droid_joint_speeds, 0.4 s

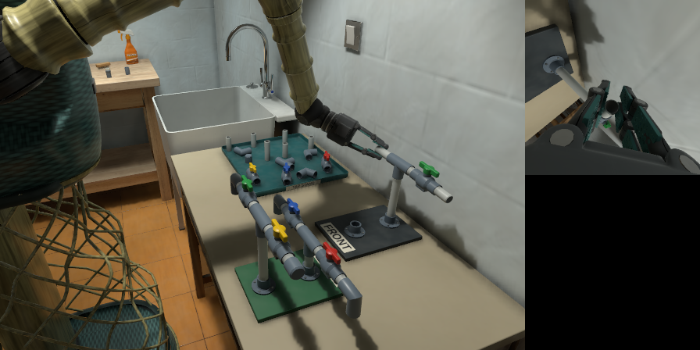R joints 114 -1 14 91 -116 -67 -140, 913 -244 201, 62 -70 -36, 50 0 86, 21. Torso joints 752. Base. Camera 278 -1031 653, 30 82 -48, 94 -35 -2

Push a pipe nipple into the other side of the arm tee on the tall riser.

[0.01, 0.02, -0.04, 0.01, -0.02, 0.03, 0.01, 1.00, 0.000, 0.000, 0.000, 0.000]
